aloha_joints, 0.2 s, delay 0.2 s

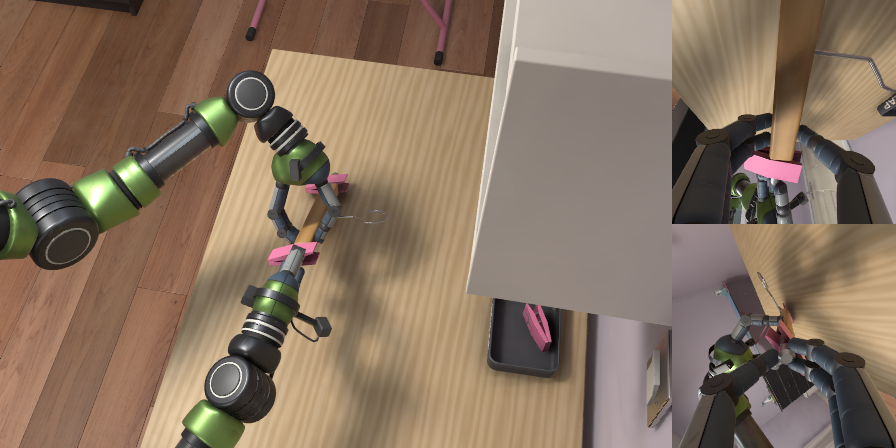R joints -11 -5 113 72 -18 125, 610 -27 167, 70 54 -46, -50 -8 -86, 8, tips 0 -13 144, 12 13 145, -12 11 146. L joints -4 41 61 55 -83 151, 675 23 129, -33 -48 -81, 68 -72 15, 22, tips 0 20 145, 12 -18 146, -12 -19 146. Torso joints 557. Base. Camera 206 -619 1308, 36 44 -82, 76 -65 -1
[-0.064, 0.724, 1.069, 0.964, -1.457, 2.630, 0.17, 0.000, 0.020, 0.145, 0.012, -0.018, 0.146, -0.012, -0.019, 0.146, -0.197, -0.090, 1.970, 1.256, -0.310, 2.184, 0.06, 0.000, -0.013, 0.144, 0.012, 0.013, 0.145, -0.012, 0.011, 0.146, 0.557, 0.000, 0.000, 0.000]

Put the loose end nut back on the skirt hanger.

[-0.064, 0.725, 1.068, 0.965, -1.456, 2.629, 0.06, 0.000, 0.000, 0.136, 0.012, 0.001, 0.137, -0.012, -0.002, 0.139, -0.161, -0.077, 1.954, 1.426, -0.454, 1.892, 0.10, 0.000, -0.016, 0.144, 0.012, 0.015, 0.146, -0.012, 0.014, 0.146, 0.557, 0.000, 0.000, 0.000]
